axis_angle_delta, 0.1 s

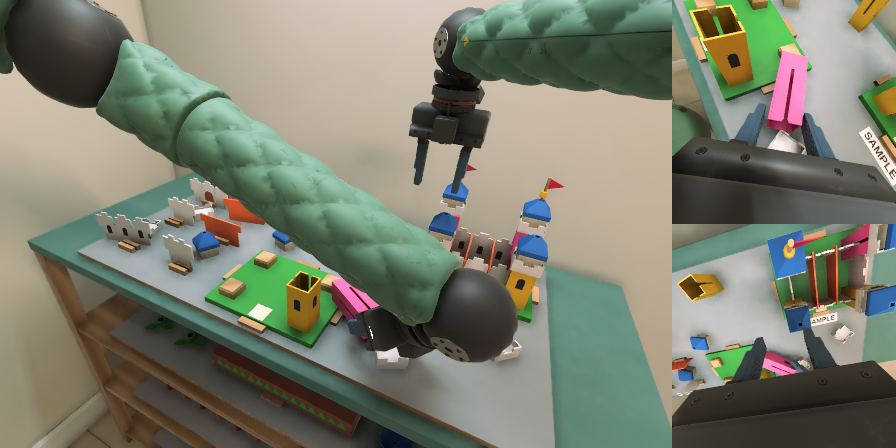R 829 -311 213, 0 0 -100, 1 -100 0, 53. L 628 -289 52, 41 57 -71, 81 -59 0, 50. Base. Camera 259 -397 441, 78 37 -51, 46 -89 5

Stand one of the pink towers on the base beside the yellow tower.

right position: 0.0 0.0 0.0
left position: -0.1 -0.1 0.0; gripper: 3.6
base: 0.0 0.0 0.0
